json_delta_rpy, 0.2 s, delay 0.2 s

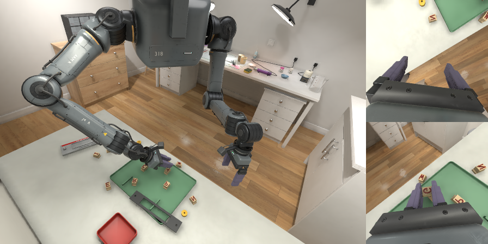R 325 -78 873, 1 76 -65, 100 0 1, 25. L 520 124 977, 7 -12 -99, -98 20 -10, 94. Base. Camera 844 -265 1580, -71 32 -63, 34 93 10

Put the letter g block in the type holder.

{"right": {"grip": 0.23}, "base": {"forward": -2.3, "left": 6.7, "turn_left": -1.7}}
